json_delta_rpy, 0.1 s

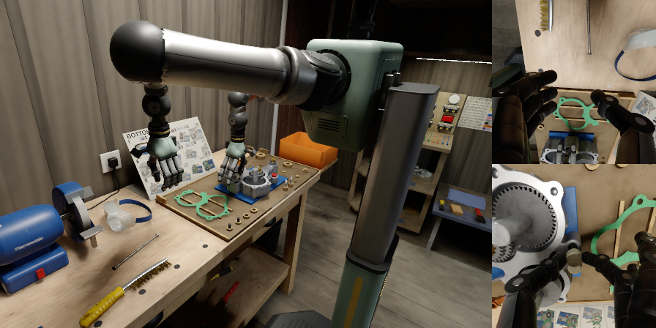R 447 13 127, -1 -1 -100, -1 100 -1, 16, tips 0 -18 144, 23 81 144, 0 16 146, -23 80 145. L 451 371 232, -1 0 -100, 100 -1 -1, 42, tips 0 31 144, 23 -30 146, 0 -29 146, -23 -29 146. Base. Camera -198 833 632, 54 -74 -40, -80 -60 4

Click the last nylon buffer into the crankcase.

{"right": {"position": {"x": 0.5, "y": 0.0, "z": -1.7}, "grip": 0.01}}
